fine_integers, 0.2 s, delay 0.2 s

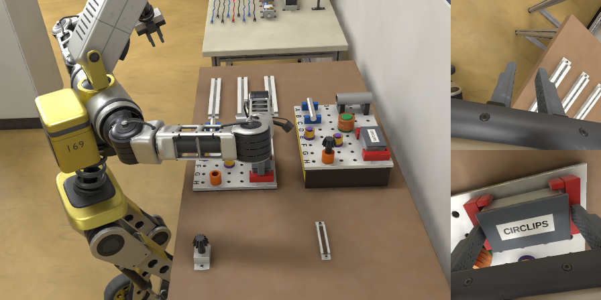R 438 -185 54, -1 0 -100, -50 -87 0, 110. L 378 456 224, 28 20 -94, 95 -16 25, 26. Base. Camera -155 -1159 976, 35 71 -61, 88 -48 -6
43755,-18496,5421,-30341,8140,86,11000,37795,45615,22403,23086,20078,5398,2633,0,0,0

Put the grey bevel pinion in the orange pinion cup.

43725,-18536,7838,-30331,8139,96,11000,37812,45615,22407,23083,20078,5402,2633,-1,-4,0
